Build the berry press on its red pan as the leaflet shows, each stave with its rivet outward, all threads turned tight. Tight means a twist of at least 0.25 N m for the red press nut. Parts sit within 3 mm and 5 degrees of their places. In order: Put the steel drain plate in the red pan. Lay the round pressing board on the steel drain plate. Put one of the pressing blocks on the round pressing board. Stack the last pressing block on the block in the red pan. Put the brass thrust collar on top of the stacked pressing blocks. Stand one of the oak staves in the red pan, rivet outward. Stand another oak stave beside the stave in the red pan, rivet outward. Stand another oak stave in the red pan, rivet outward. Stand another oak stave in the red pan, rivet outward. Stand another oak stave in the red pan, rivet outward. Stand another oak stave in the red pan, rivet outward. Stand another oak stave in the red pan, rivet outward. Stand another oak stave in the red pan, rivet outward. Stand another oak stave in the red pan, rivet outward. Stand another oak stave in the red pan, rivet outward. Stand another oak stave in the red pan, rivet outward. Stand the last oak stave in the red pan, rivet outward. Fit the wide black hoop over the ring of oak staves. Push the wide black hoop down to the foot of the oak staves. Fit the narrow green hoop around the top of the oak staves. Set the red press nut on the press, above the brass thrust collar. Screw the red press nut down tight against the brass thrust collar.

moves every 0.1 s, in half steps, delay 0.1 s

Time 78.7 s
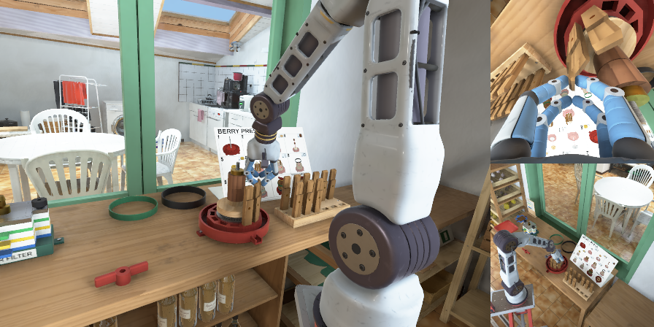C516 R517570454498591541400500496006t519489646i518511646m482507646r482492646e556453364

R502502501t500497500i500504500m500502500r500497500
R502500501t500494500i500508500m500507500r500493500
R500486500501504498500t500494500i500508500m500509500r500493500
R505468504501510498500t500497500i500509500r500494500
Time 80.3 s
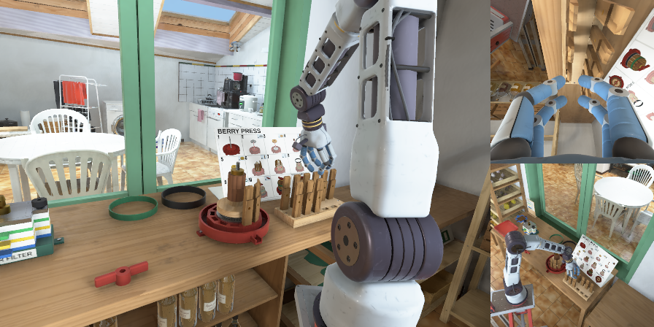C516 R571565473534591524442500582018t519483646i518517647m482517646r482483647e559456380

R517540507
R506532502
R500520500
R498510499
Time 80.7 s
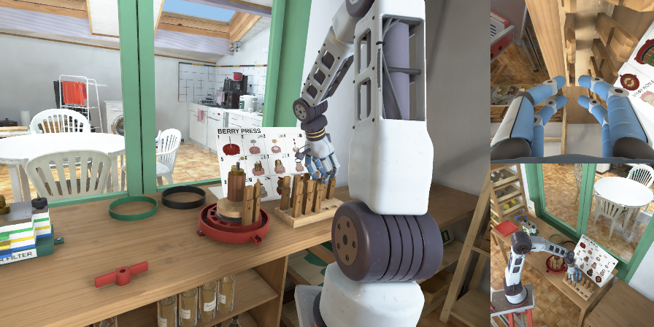C516 R573571474536591523445501584018t519483646i518517647m482517646r482483647e559457385

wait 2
R500500500
hold
Rt500501500i500498500m500499500r500502500
R500502500t500504500i500495500m500496500r500506500
hold
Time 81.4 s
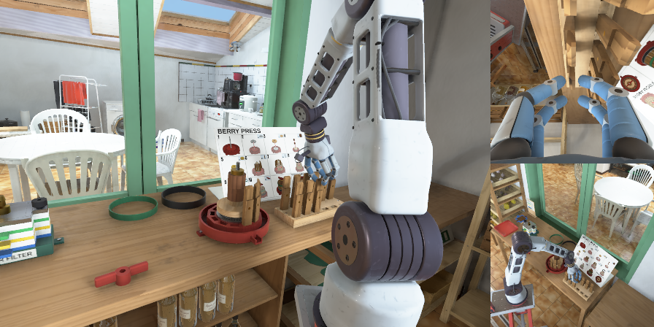C516 R573572474536591523445501583017t519483646i518516646m482516646r482484647e559457385

R500502500t500504500i500495500m500496500r500506499
Rt500504500i500495500m500496500r500506499
Rt500504500i500495500m500496500r500505500
Rt500502500i500498500m500496500r500504500
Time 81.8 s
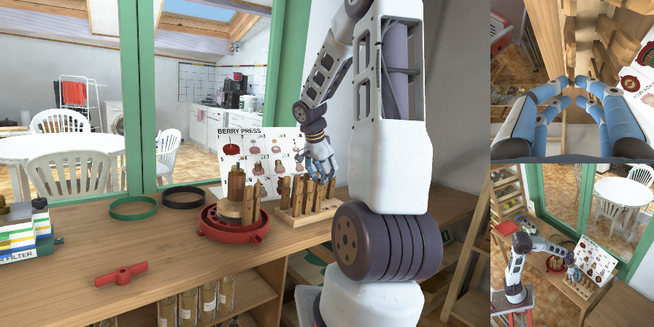C516 R573572474536591523445500583007t519488646i518511647m482512646r482491646e559457386

Rt500499500i500500499m500495500r500504500
Ri500500499m500495500
Rm500495500
R500498500t500506498i500492497m500494497r500507497
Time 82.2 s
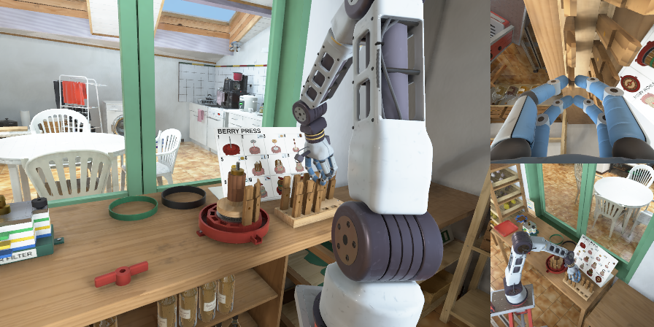C516 R573572474536591523445500583008t519487647i518511647m482507647r482494647e559457386

R500484500t500511496i500485494m500488493r500513493
R502466499t500514494i500481491m500483490r500519490
R508450488500496500500m500484491
R514444473500490500500r500517491
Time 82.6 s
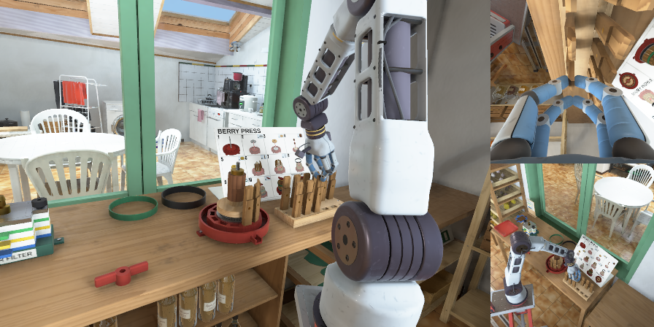C516 R573567473535591523444501583003t519490646i518509646m482506646r482496646e560456381

R516460451500478500500
R508482436500464500500
R471498433500448500500
R432500441500436500500
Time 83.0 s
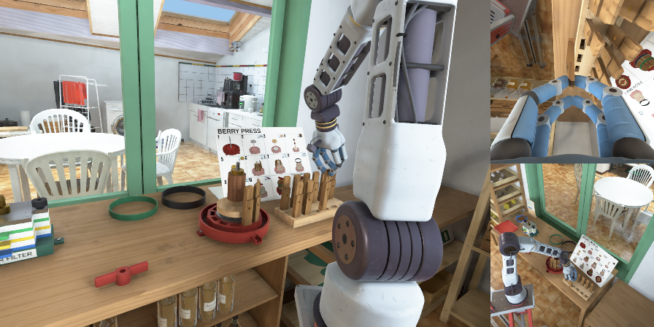C516 R575561464530590530430500571003t519490646i518509646m482506646r482496646e562453368

R404500443498426499500
R397500447498420501500
R390502470499420502500
R387502501499424502500
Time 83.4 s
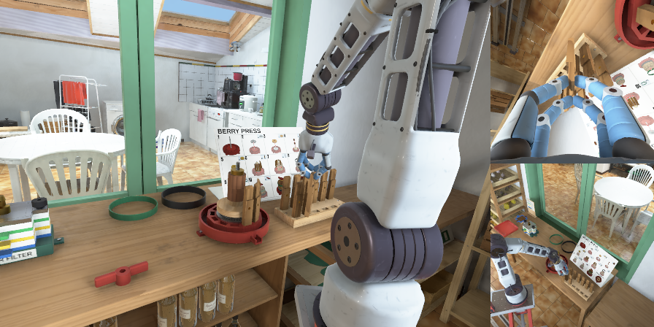C516 R555561453512591541404501526003t519490646i518509646m482506646r482496646e563452352

R380502526499426502500
R377502537498426501500
R380504540498428501500
R389502537499434502500
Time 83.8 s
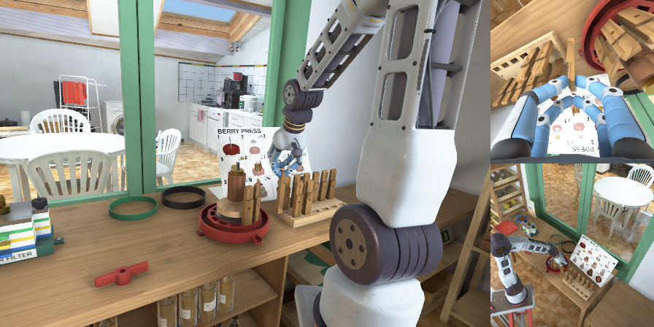C516 R531562458490591541403501475003t519490646i518509646m482506646r482496646e562452355

R417502528501452502500
R447500518499470502500
R474500511499484502500
R488500507499492502500
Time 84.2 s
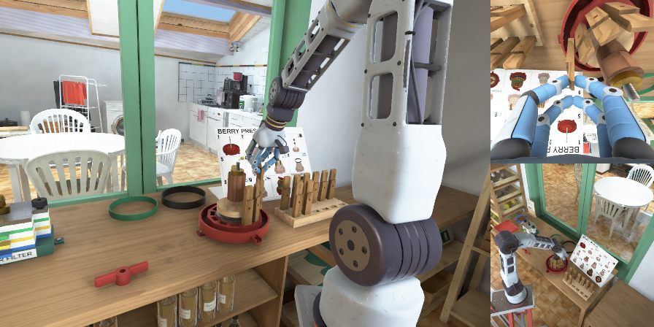C516 R515562462478591535416500446003t519490646i518509646m482506646r482496646e558453366

hold
hold
hold
hold
hold
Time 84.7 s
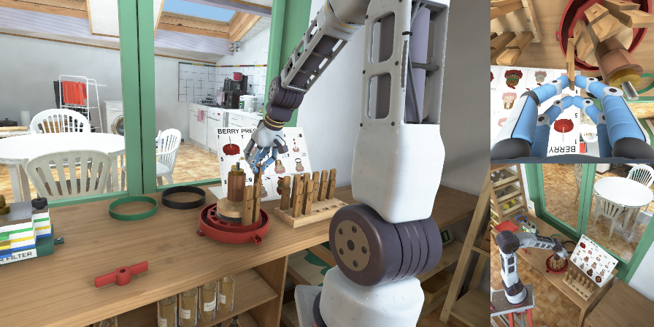C516 R515562463477591535416500445003t519490646i518509646m482506646r482496646e557453367

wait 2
R490498493502500499500
R483498487
R484502489502500499500
R495510496
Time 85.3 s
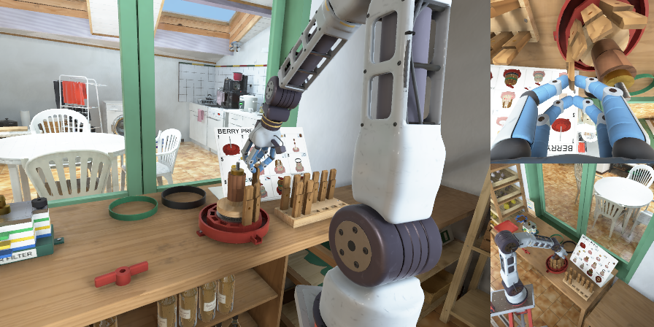C516 R512562461478590536416501445003t519490646i518509646m482506646r482496646e557453366

R498518499
R500524500
R500518500
R500508500
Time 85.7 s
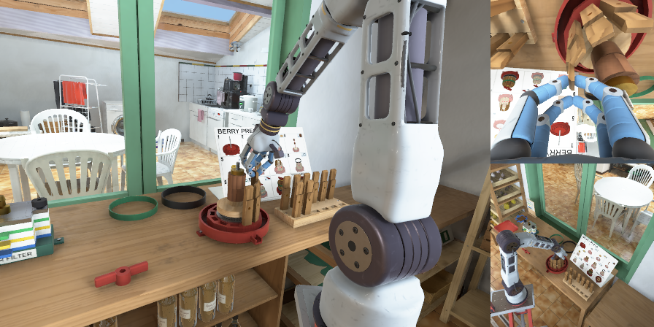C516 R512566461478590536416501445003t519490646i518509646m482506646r482496646e556453367

R500502500
hold
hold
hold
R500508500t500506497i500491496m500492496r500509496
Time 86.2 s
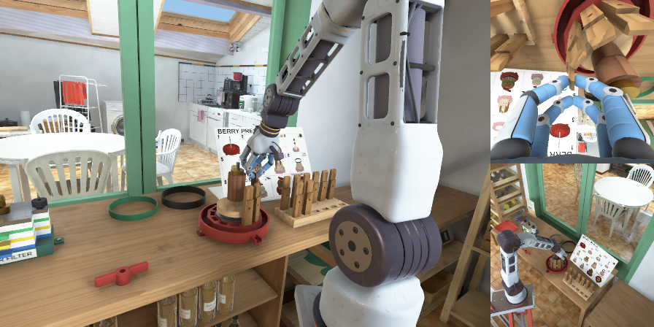C516 R512566461478590537416501445003t519490646i518509646m482506646r482496646e556453368

R500516500t500501500i500499500m500499500r500501500
R500518500t500499500i500501500m500501500r500499500
R501512498
R502508501t500499499i500501499m500500499r500499499
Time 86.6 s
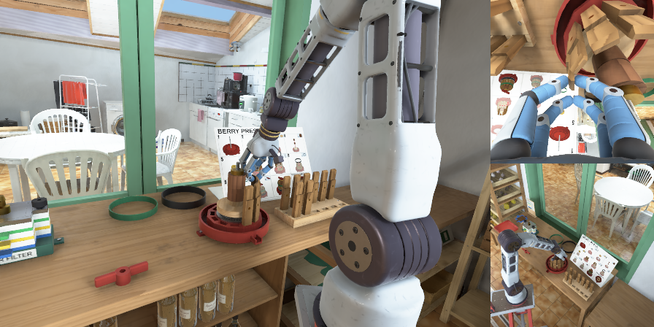C516 R512569461478590536416501445007t519488647i518511646m482508646r482494646e555454370

Rm500501500
Rt500495500i500506500m500505500r500495500
R500498500t500493500i500508500m500507500r500491500
R502484501500508500500t500495500i500509501m500507500r500491500
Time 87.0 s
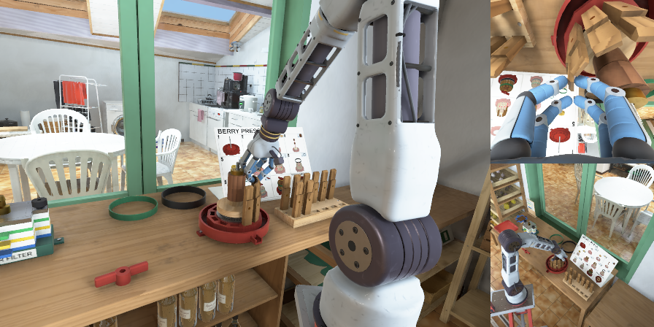C516 R513570461478590536416501445012t519483646i518512645m482512646r482490646e555454370

R504468501500520500500t500499501i500510502r500494501
R514450502500538500500t500502501i500509502m500503501r500497501
R524440505500552500500t500502500i500508501
R546444507500566500500i500502501r500499500
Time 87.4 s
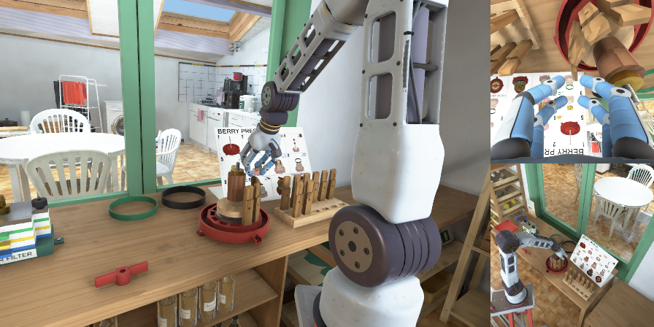C516 R515561461486590540406501466022t519483647i518522647m482517647r482484647e557453364

R568464511500578500500i500496500
R590488513500586500500
R604512515500588500500
R614526516500588500500i500498500
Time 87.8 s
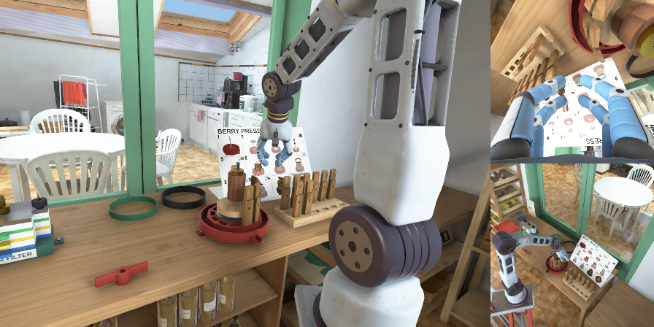C516 R533557464510591541402501522019t519483646i518518647m482517647r482483647e558453363

R616532517500588500500
R610530515500584500500
R602528515500578500500
R580530511500562500500
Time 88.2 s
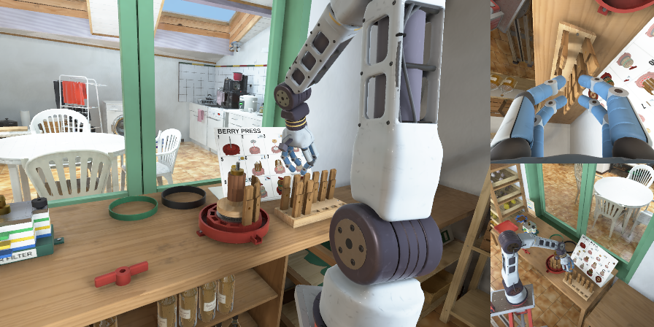C516 R556563467530591529430500572018t519483646i518517647m482517647r482483647e557454372

R552536509500540500500
R524538503502520499500
R508534500
R500524500
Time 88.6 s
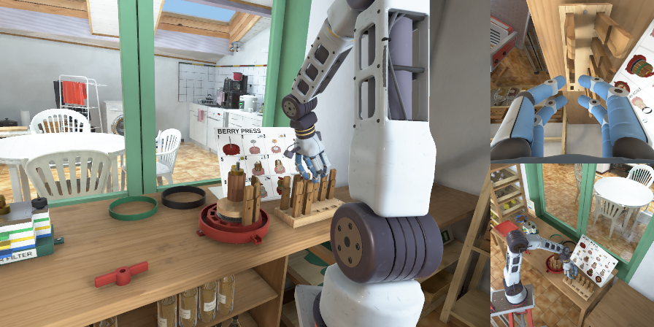C516 R563570468536590523446500584018t519483646i518517647m482517647r482483647e557456380

R500514500
R500506500
hold
hold
